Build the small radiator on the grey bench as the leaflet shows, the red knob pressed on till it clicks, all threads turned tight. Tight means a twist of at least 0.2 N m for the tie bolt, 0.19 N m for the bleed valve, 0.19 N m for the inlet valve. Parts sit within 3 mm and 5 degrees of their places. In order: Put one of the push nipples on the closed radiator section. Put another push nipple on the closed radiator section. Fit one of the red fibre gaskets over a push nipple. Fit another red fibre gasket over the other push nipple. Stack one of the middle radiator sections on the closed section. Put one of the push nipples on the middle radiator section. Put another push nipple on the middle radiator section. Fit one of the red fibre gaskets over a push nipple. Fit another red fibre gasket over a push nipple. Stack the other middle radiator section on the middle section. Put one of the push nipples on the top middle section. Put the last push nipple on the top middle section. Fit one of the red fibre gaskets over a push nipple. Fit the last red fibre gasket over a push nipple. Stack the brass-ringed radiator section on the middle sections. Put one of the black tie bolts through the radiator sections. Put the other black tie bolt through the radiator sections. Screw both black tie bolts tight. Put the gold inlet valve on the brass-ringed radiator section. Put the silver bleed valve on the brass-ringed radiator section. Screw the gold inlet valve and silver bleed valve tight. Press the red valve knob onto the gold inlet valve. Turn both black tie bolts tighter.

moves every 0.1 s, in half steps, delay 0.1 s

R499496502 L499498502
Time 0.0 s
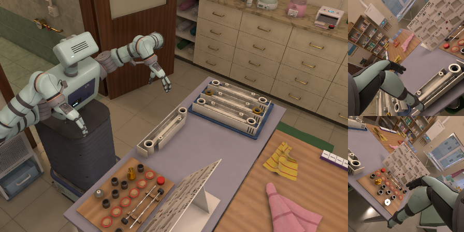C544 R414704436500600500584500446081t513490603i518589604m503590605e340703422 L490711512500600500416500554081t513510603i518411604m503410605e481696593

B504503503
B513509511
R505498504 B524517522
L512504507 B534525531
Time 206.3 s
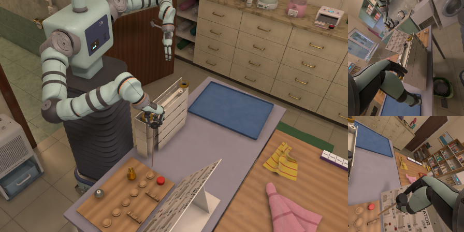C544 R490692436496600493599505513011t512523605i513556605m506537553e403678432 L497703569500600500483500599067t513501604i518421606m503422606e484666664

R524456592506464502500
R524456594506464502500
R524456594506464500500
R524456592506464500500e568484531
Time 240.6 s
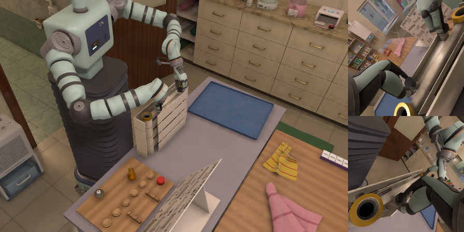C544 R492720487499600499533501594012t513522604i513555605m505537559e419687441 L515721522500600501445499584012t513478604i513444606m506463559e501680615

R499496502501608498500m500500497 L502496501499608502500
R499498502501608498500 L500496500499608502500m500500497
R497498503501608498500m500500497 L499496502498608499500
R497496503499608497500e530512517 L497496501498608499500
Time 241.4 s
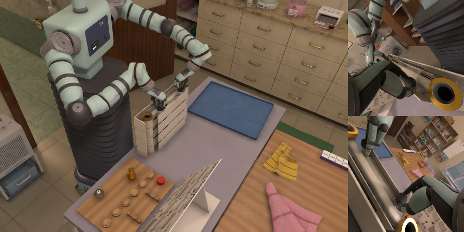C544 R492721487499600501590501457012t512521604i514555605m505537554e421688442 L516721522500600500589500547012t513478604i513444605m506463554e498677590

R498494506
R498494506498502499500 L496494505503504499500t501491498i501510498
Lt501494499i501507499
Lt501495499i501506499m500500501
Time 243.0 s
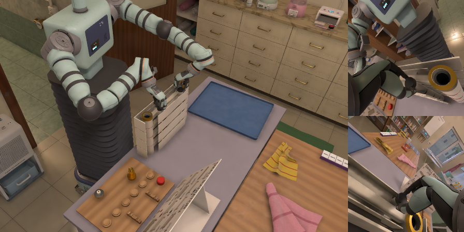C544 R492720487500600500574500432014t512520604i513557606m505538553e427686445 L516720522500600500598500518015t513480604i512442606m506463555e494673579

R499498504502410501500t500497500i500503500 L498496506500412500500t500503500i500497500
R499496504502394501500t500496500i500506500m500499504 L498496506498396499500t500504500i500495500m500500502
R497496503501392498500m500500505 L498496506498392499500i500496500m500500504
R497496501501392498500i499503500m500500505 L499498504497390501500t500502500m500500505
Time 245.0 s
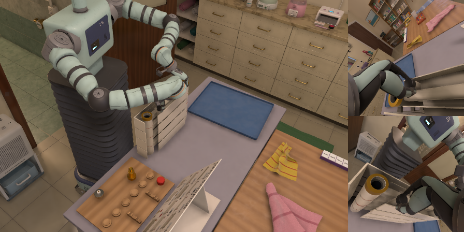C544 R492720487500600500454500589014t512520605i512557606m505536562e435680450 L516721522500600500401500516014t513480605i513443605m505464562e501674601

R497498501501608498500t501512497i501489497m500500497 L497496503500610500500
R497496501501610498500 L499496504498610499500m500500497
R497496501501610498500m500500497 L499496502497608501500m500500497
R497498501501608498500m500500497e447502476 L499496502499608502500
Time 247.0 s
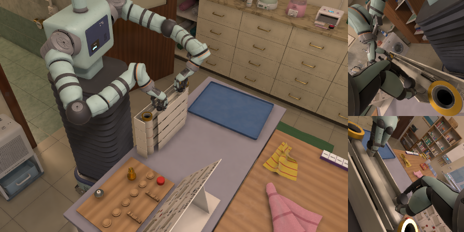C544 R492721487498600500599502483020t512517604i513562606m505536556e416687439 L516721522501600501572499569020t512483604i513439606m505464555e499680599

R498496499503392499500m500500504 L497496501497392501500m500500505
R501496498503392499500 L499498502498392499500e502496554
R500496500503392499500e529506515 L499498502498394499500m500500502
R499496502502392501500m500501501 L497498501497392501500
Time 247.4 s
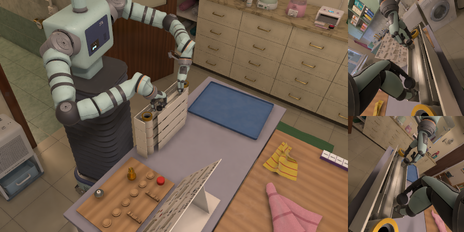C544 R491721487499600499579501562021t512516604i513563606m505536562e411684436 L516721522501600502497499600021t512484604i513437606m505464561e500681616

R499496502500392500500 L497496501497392501500m500500501
R499498504500390500500 L499496502498392499500
R499496504500392500500 L499496502501390498500
R499496502500392500500 L498496499501390498500
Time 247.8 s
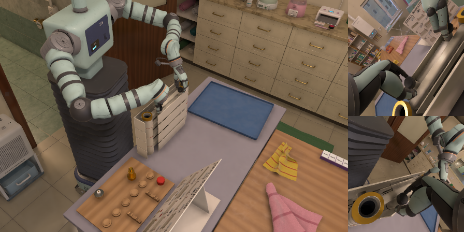C544 R492721487500600500507500600022t512515604i513563606m505537562e424684443 L516721522499600500424499565021t512484604i513437606m505464562e501679613

R497496501500398500500t500503500i500496500 L497496501501398498500t501497500i500504499
R497496501497434501500t500508500i500494500 L497496501501434498500t501495500i500506499
R497496503496474501500t500510500i500494500 L497496501501472498500t500495500
R496496505498496499500t500504500i500493499 L497496503502496501500t500496500i500504500
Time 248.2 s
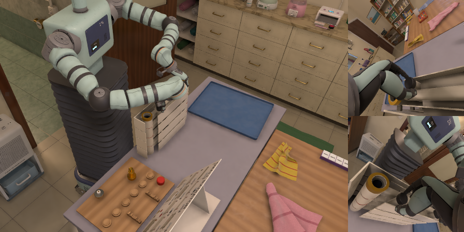C544 R492721487500600501441499581018t512518604i513561606m506537562e438679452 L516721522500600499400500502018t513482604i513440605m505464562e500676597

R497496503498512499500t500499500i500496500 L497496503502514501500t500496500i500503500
R497498501497552501500t501502499i501494499m500500499 L497498503500550500500t500499500i500501500
R497498503500590500500t501509498i501491498m500500497 L497498503500588500500t500495499i500504499m500500499
R497496501501606498500t501512497i501490497 L499498504500606500500t500492498i501509498m500500497
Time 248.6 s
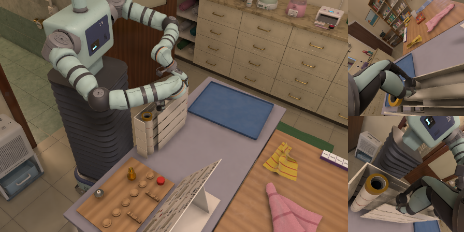C544 R492721487499600499454500589014t512520605i513557606m506537562e436680450 L516720522500600500401500516014t513479605i513442605m505464562e500677601

R497496501500608500500m500500497 L499496504500610500500t500491498i501510498
R497498501500610500500t501512497i501489497m500500497e426518463 L499496504500610500500t500490498i501511498m500500497
R498498499501610498500i502489497 L499496502497608501500i501511497m500500497
R498496499501608498500m500500497 L499496502497608501500
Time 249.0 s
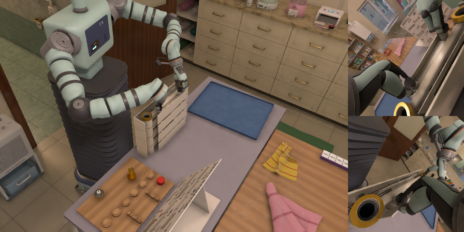C544 R492721487499600499534501594012t512522604i512556605m506537559e419684440 L515721522500600501445499583012t512478604i513443605m505464559e501680615

R497496501501608498500 L501496503499608502500t502490497i502511497m500500497e498512482
R497498503501610498500e484498492 L502496501499608502500
R499498504501608498500m500500498 L500496500498610499500
R499496504499608497500 L497496501498610499500m500500498
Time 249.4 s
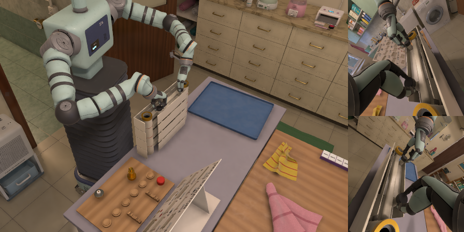C544 R492721487499600500592501538012t512522604i513556605m506537556e411683435 L516721522500600501524499597012t513478604i513444605m505464556e500681612

R499496504498610499500 L497498501500608500500
R499496502498610499500m500501498 L497496501500608500500
R499496502499600497500 L497496503500600500500t500490498m500499499
R499494504497562497500 L495496502501562498500
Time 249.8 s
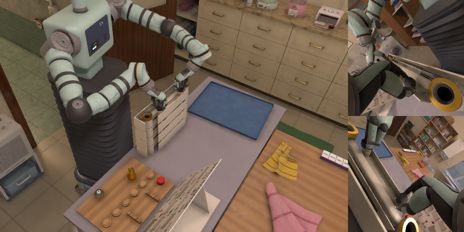C544 R492721487499600501590501457012t512522604i513556605m506537554e421684441 L516721522500600500588501547012t513478604i513444605m505464554e498677590

R497494503498522499500
L496494505
L496494505501500498500
R499496504t501509498i501492498 Lt501492498i501508498m500500499
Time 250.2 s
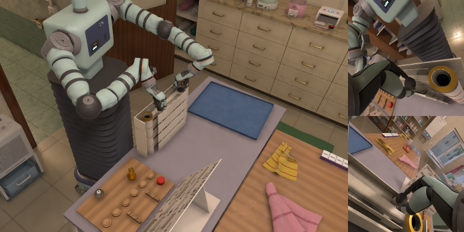C544 R492721487500600500575500434013t512522604i513556605m506538553e427683444 L516720522500600500598500521013t513478604i513444605m505463553e494673580

R499498504500504500500t500503499i500497499 L499498504500504500500t500497500i500503500m500500499
R499498504500506500500t500499500i500501500 L499498504500508500500t500501500i500499500m500500501
R497496501499500502500i500501500 L497496503500502500500i500499500m500500501
R497496503499488502500t500498500i500502500 L496496505500488500500t500502500i500498500
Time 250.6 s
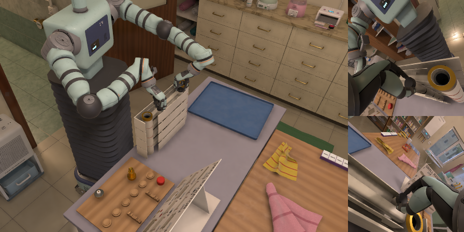C544 R492721487500600500573500432014t512521604i513557605m506538553e428682444 L516721522500600500598500518014t512479604i513443606m505463553e494673579

R499498504500450500500t500498500i500502500 L496496505500448500500t500502500i500498500
R499498504500412500500t500495500i500506500m500500501 L499496504500410500500t500504500i500496500
R497496503500394500500t500496500i500505500m500499504 L498496506500396500500m500500501
R497496501501390498500t501497500m500498506 L496498505498392499500i500497500m500501504
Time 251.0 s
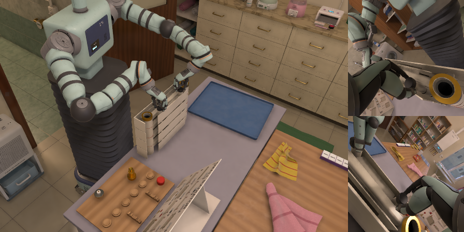C544 R492721487499600500593501463018t512518604i513560605m506538553e420684440 L516720522501600501585499553018t512481604i513440605m505463554e498677592

R497496501503392499500m500499506e458496481 L497498503498390499500m500500505e510508597
R500496500503392499500m500500505 L499498502497390501500m500500505
R500496500503390499500m500500504 L499498502497392501500m500500505
R500496500503392499500 L499498502497394501500
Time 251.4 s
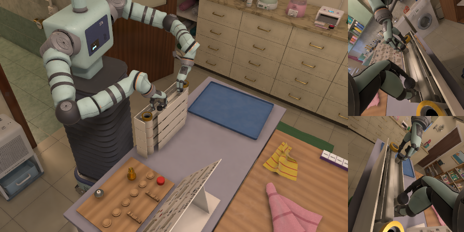C544 R491721487499600499590501544022t513516604i513563605m506536560e411683436 L516720522501600502518498598021t512484604i513437605m505463558e501679614

R500496500502392501500 L497498501497392501500e502488505
R499496502500392500500 L497496501498392499500m500500501
R499496504500392500500 L498496499499392497500
R499496504500392500500 L499496502499390497500
